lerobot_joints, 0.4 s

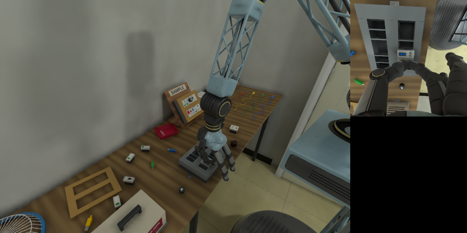R joints -17 37 21 136 -55 16 -102, 418 256 876, 1 0 -100, -98 -18 -1, 0, tips 0 -11 174, 30 100 174, 0 7 177, -30 100 174. Torso joints 573. Camera 87 687 1431, 67 -52 -53, -62 -79 -2
{"j1.pos": -17.2, "j2.pos": 36.5, "j3.pos": 20.8, "j4.pos": 135.8, "j5.pos": -55.0, "j6.pos": 15.6, "j7.pos": -102.4, "grip.pos": 0, "thumb_x.pos": 0.0, "thumb_y.pos": -11.3, "thumb_z.pos": 174.2, "index_x.pos": 30.3, "index_y.pos": 99.7, "index_z.pos": 173.9, "middle_x.pos": 0.0, "middle_y.pos": 6.7, "middle_z.pos": 177.0, "ring_x.pos": -30.3, "ring_y.pos": 100.3, "ring_z.pos": 174.0, "t1.pos": 572.7}

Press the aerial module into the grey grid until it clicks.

{"j1.pos": -11.2, "j2.pos": 36.2, "j3.pos": 30.4, "j4.pos": 131.7, "j5.pos": -49.1, "j6.pos": 23.8, "j7.pos": -110.7, "grip.pos": 6, "thumb_x.pos": 0.0, "thumb_y.pos": -18.2, "thumb_z.pos": 175.8, "index_x.pos": 30.3, "index_y.pos": 124.9, "index_z.pos": 156.4, "middle_x.pos": 0.0, "middle_y.pos": 16.4, "middle_z.pos": 178.2, "ring_x.pos": -30.3, "ring_y.pos": 124.6, "ring_z.pos": 157.3, "t1.pos": 572.4}
